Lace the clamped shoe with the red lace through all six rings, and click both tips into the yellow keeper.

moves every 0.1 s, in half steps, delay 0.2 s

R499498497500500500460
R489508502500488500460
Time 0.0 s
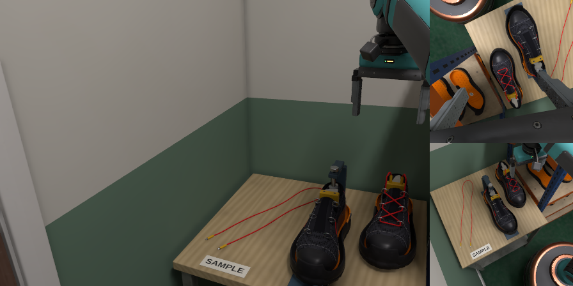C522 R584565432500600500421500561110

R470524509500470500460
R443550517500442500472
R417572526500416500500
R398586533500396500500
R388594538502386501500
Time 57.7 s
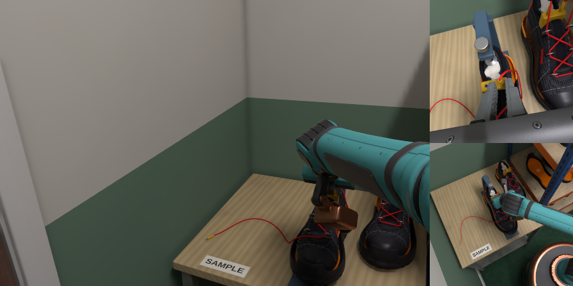C522 R568619457530576557588500453014

R450468474505562557500
R438486488505582571500
R425504500503594574500
R415516508500600575524
R407524512498604571500
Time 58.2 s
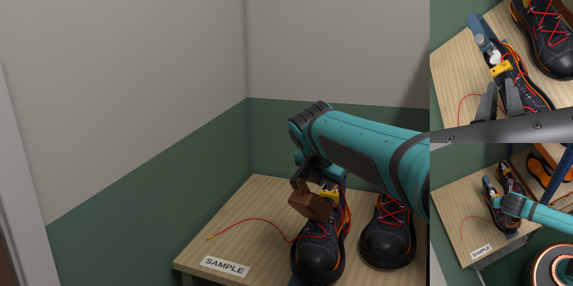C522 R560611451525582551567523429014

R402532516496606570500
R402534521492608565500
R402538523489610563500
R404540525484612557500
R407542524483614551500
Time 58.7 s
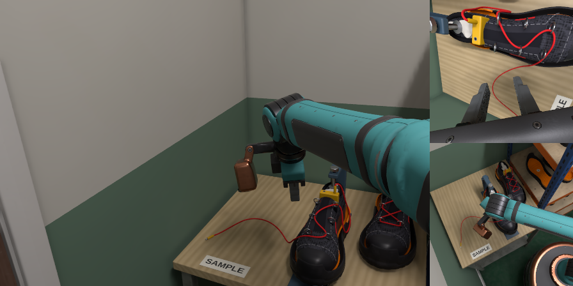C522 R540616454512593535483537409038

R411544525480616544500
R414544524480618540500
R414544524481620535500
R416544525484622530500
R417546526488622525500
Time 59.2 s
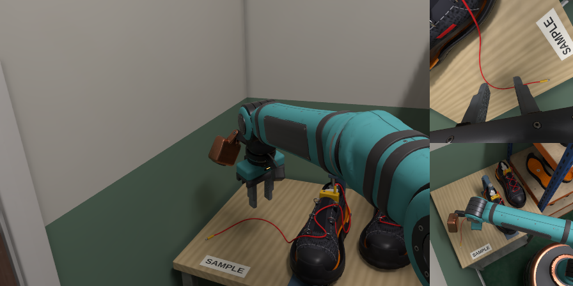C522 R521626460499598518411507454038

R418548529490624522500
R419552530490624518500
R421556528492622516500
R433554525492604512500
R446546519495582511500
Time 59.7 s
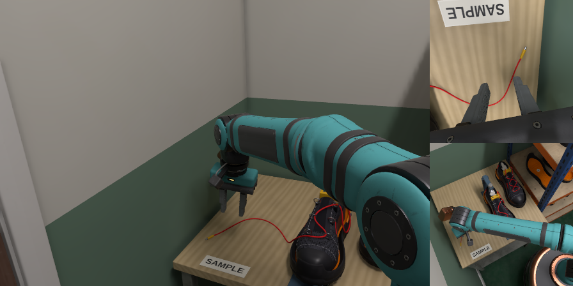C522 R503636466493599512410488542038

R468528512497550508500
hold
R496500499500508500500
hold
hold
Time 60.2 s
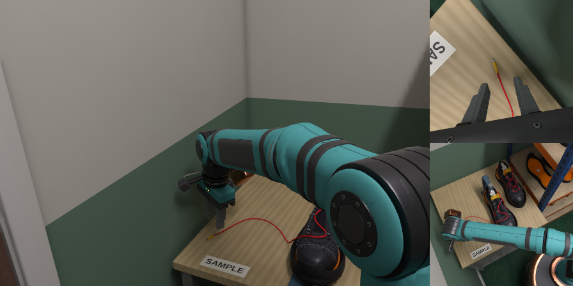C522 R493645470493599512447486583038

hold
R499518497500494500480
R499536494500488500478
R499546494500486500500
R499540494
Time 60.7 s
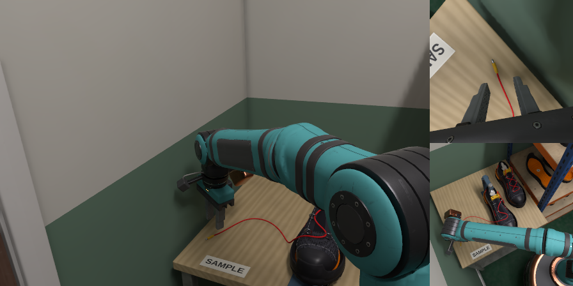C522 R492646470493599512447486584030

R498530496502494501500
R499522497
R499512497
hold
hold
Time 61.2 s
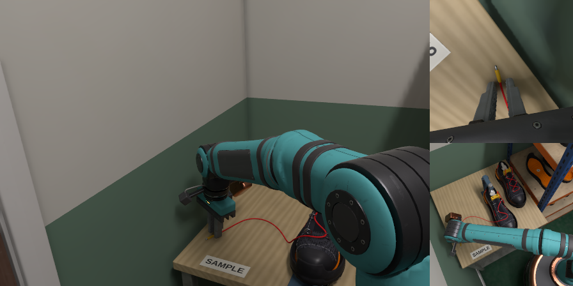C522 R492655470492599512441486580016

R499502497500500500484
hold
hold
hold
hold
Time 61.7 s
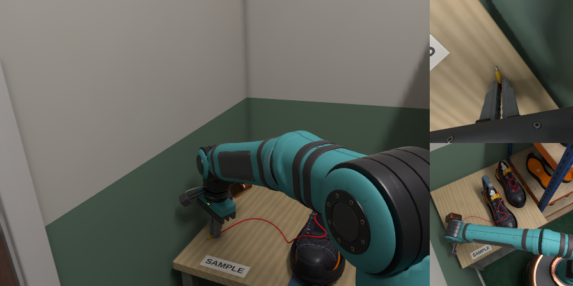C522 R492655470492599512441486580005

hold
R502474497
R502448497
R502416497
R499402497
R499394497
R501394496500498500500
R509396490501490498500
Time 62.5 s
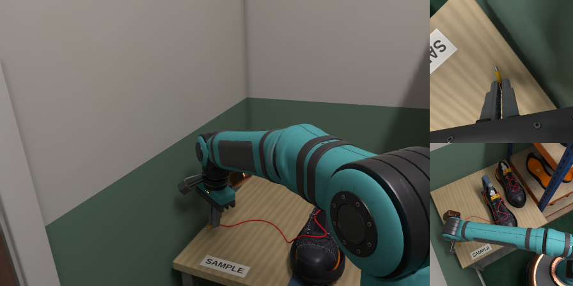C522 R492644470492599512441486580005

R526404479501476496500
R557422459503448492500
R586444437503422488500
R606462422506402484500
R615472416507394483500
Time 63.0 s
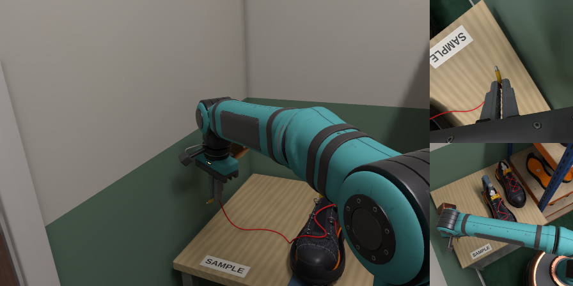C522 R496624467493599511431487571005

R613476415508388481500
R607480416508384481500
R592484420506380480500
R572492425505378479500
R549500434503376478500
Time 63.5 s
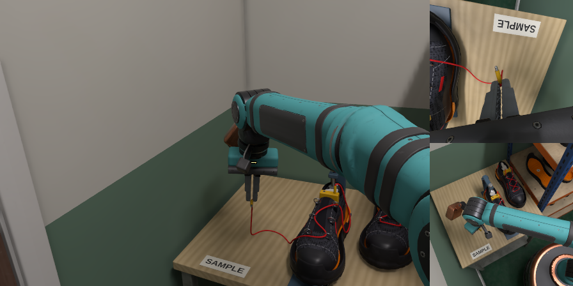C522 R519618451496599512400495502005

R531506439501374477500
R519510443500374478500
R512512446500376478500
R510512449500376478500
R512514450498376477500
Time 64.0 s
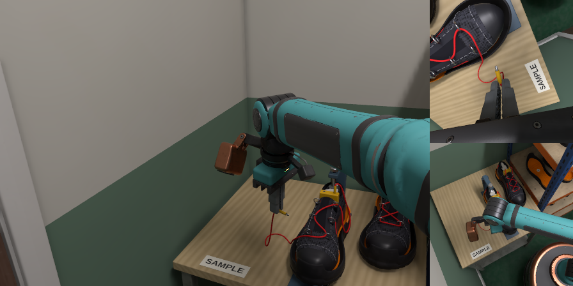C522 R530618437501599513438510422005

R518518459498376477500
R525526466496376478500
R538532480494376477500
R546538490494378477500
R547542498494388477500
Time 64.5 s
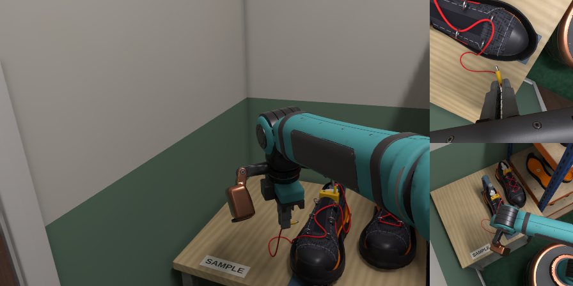C522 R533623427504599515526513404005

R542544502496406481500
R532542510497438486500
R522538515498468492500
R513526513
hold
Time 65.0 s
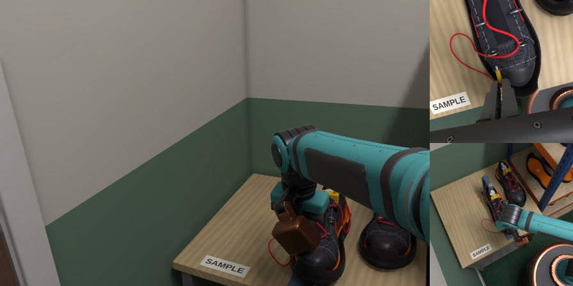C522 R542632427508598516586501449005

hold
hold
R504496505507498497500
R507496514512498496500
R513496521517496492500
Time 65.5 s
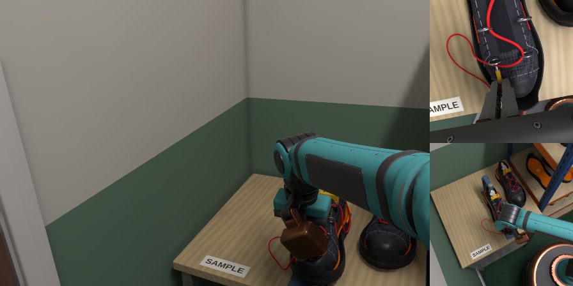C522 R543635429509598515588500453005

R513494523520496492500
R514492522517492492500
R513492521513492495500
R510494514508494496500
hold
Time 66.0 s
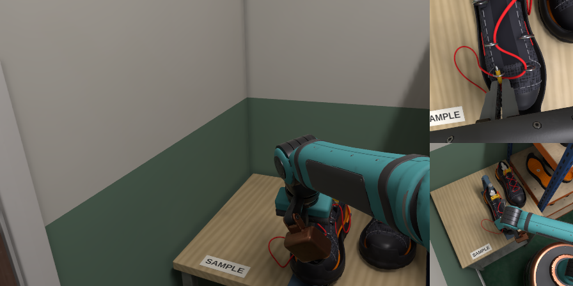C522 R546635434513595527590500457005

hold
R500496500500498500510
R500496500500498500508
R503496499
R503496499503500499500
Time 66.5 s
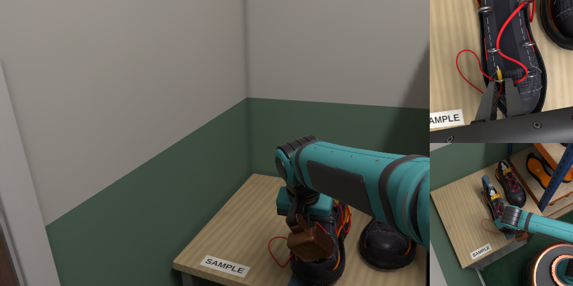C522 R546634435513595529591500459014

R501494498
R499482494
R498470489502502501500
R495460487503510502500
R495460487506526506500
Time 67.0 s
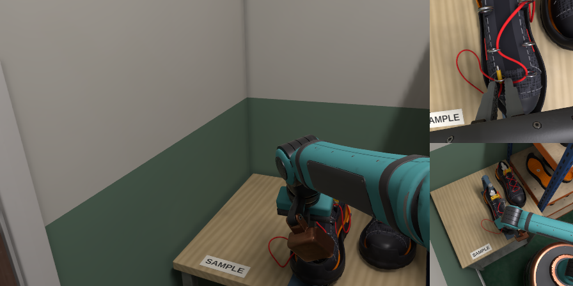C522 R546634435513595529591500459012

R497472493509556516500
R499484497514586526500
R502490501515608534500
R503492502519618537500
R503492502518622538500
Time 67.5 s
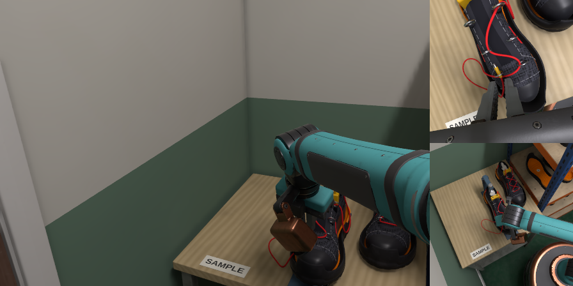C522 R546628434514594530570512430013

R503492502519622539500
R503492502519622539500
R505494503519622539500
R504496505519624539500
R504496508520624538500
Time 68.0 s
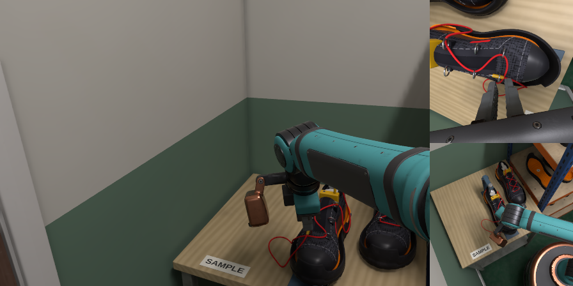C522 R546627435514594530485532407013

R504498508520624538500
R506498509520622538500
R506500509520622538500
R506498509520622538500
R506498509520618538500
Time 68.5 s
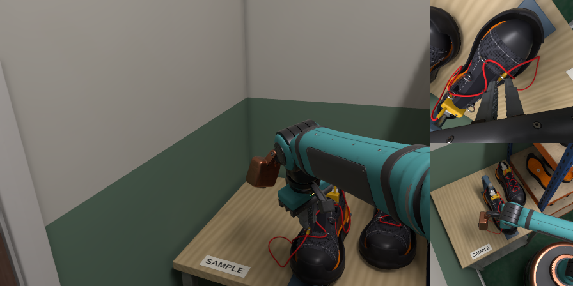C522 R547627437515594530411526463013

R506500509520608535503
R504506508514582526500
R504514508509554516500
R504512505504528508500
hold
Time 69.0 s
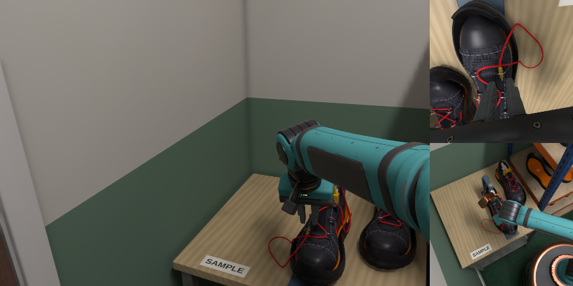C522 R548628439515594531408502539016

hold
hold
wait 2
R501504498493504486497
R500512500486510471500
R499518502480514462500
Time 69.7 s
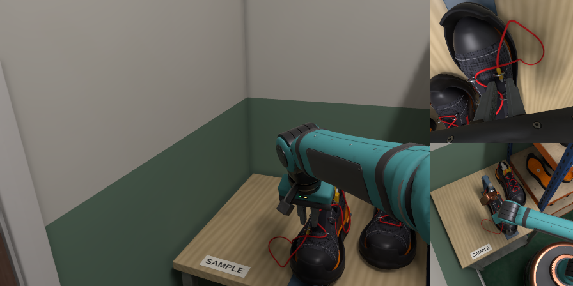C522 R549629440516594531411500546016

R499518504481514463500
R502514501488510475500
R506512499
R505508496
R504502498498500499500
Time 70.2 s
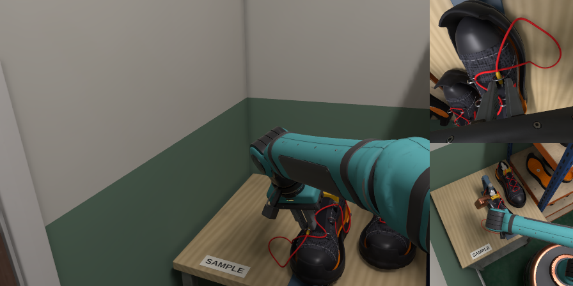C522 R549633441538591518418524552013

hold
R501498498500500500487
hold
hold
hold
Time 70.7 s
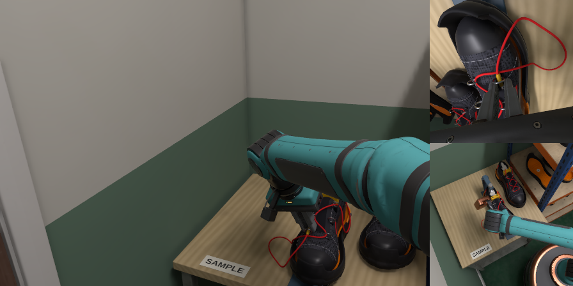C522 R549634441539590516419526552006

R501498498
R504494505502498497500
R508486510504498498500
R507478512508496503500
R507468507509494511500
R507456504510492524500
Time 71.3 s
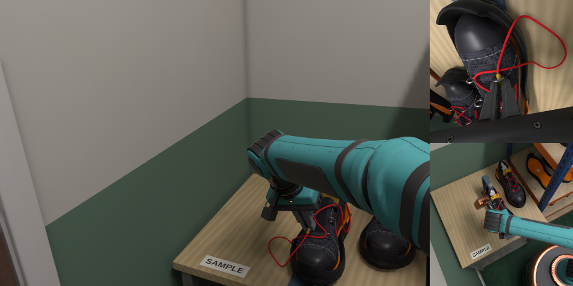C522 R550633442540590518419526552005

R513446509507490536500
R528442533499494538500
R543446565492496533500
R550456584485498526500
R552464588483500522500
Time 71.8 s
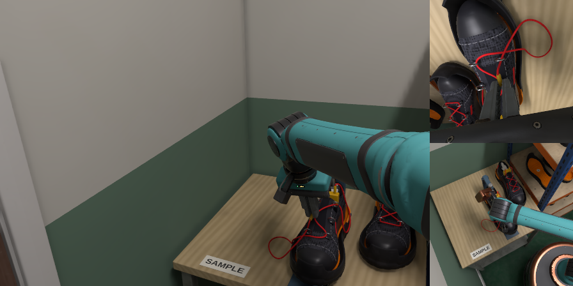C522 R552625444523595523413509548005

R545478576487500515500
R537492563
R524506540
R511512519
R505510503
